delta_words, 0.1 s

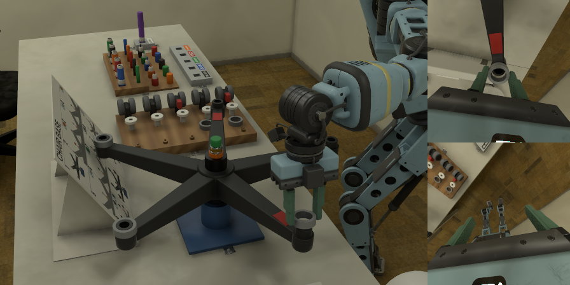R 222 349 1790, 0 100 0, 24 0 97, 110. L 164 625 779, 5 99 -13, 96 -1 29, 43. Base. Camera 803, 0 52 86, 100 0 0

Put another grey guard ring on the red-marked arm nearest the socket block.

R right 0 L right 1 down 4 tipaway 0 close 5 B500500500
